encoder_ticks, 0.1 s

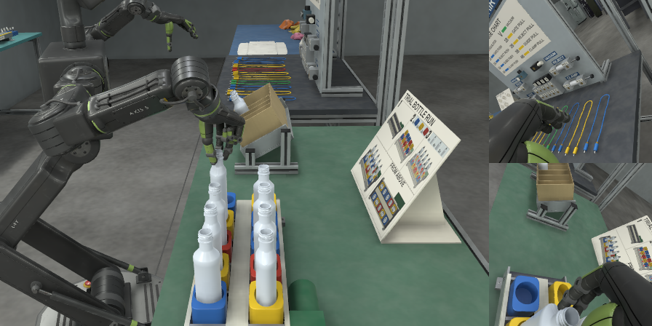R joints 88 98 -67 79 122 -94 -57, 325 -551 253, 0 4 -100, 68 73 3, 15, tips 15 31 124, 24 62 126, 6 61 125, -10 43 56, -22 42 51. L joints 108 95 -67 132 71 -89 52, 373 413 337, 30 11 -95, -89 -32 -32, 96, tips 15 12 123, 21 -106 124, 4 -106 125, -13 -107 122, -28 -104 102. Torso joints 352. Base. Camera 158 -1523 654, 21 90 -39, 97 -23 -2
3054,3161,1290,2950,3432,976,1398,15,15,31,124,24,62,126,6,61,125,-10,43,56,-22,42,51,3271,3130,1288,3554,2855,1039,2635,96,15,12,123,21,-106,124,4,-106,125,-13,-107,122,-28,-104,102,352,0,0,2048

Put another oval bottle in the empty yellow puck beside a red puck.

3038,3175,1263,2961,3450,1009,1376,0,19,54,117,21,46,121,6,53,122,-10,43,55,-22,42,51,3271,3130,1288,3554,2855,1039,2635,96,15,12,123,21,-106,124,4,-106,125,-13,-107,122,-28,-104,102,352,0,0,2048
